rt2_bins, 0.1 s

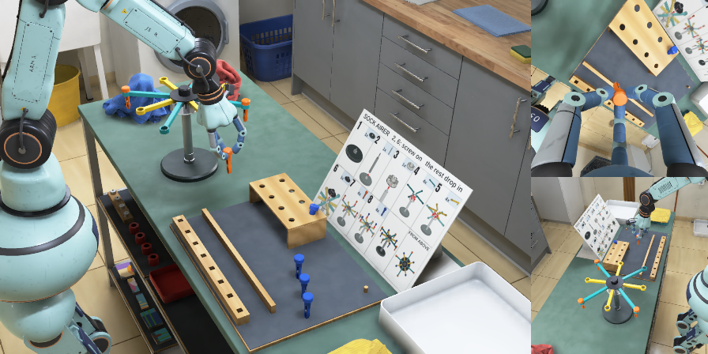R 420 -139 258, 21 -3 -98, 20 -98 8, 19, tips 0 -17 147, 15 9 146, -15 9 146. Base. Camera -159 -1459 1158, 38 73 -56, 89 -46 0

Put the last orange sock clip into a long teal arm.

0 121 147 135 128 128 136 248 128 128 128 128 128 128 128 128 128 128 128 128
